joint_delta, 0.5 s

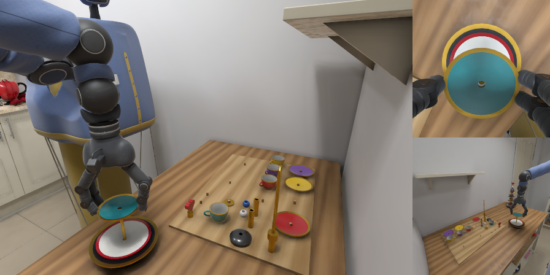R joints 127 59 -133 136 -71 6 -49, 529 -352 140, 0 0 -100, -87 -50 0, 91, tips 0 -58 177, 15 55 178, -15 56 178. Torso joints 664. Base. Camera 954 -622 475, -50 79 -35, 85 53 -1

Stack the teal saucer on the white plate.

R420506518487512440489485t500510500i500492500m500492500 T499 B500500500
